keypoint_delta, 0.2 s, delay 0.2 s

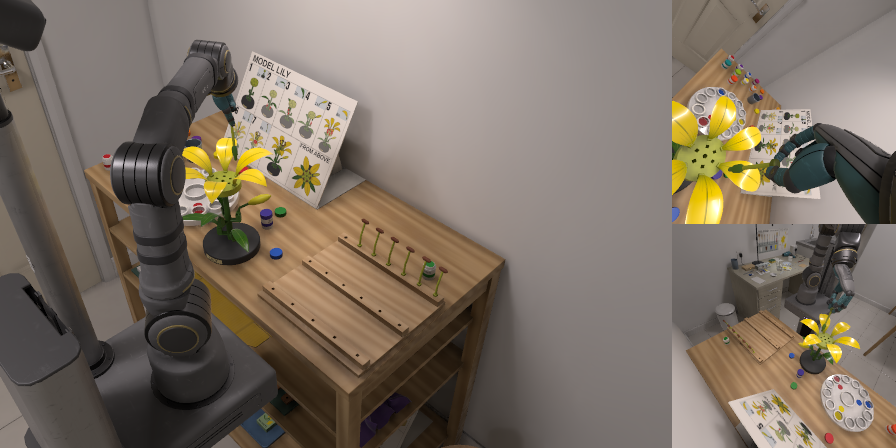R -215 661 1139, 25 96 7, -25 0 97, 0, tips 19 33 104, 19 53 104, 5 28 64. Base. Camera 1022, 0 64 77, 100 0 0

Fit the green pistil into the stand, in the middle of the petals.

R465539500498501500498501500t501507498i499494498m500500500 B500500500
